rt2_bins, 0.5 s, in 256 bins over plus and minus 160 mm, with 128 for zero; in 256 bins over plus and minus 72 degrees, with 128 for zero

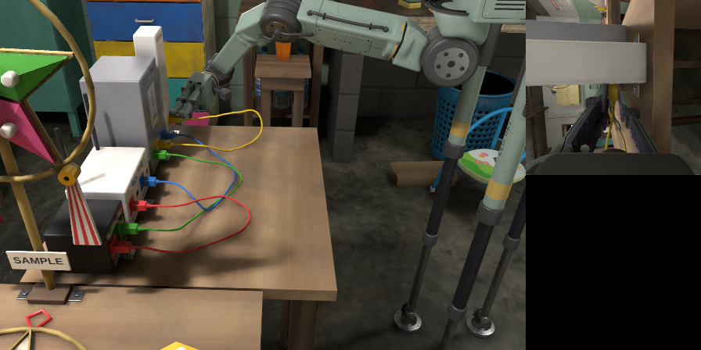R 825 -64 842, 28 95 -13, -3 -13 -99, 14. Base. Camera 578 1016 1387, 3 -83 -55, -100 -4 0

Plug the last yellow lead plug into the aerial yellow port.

0 123 125 129 128 129 135 254 128 128 128
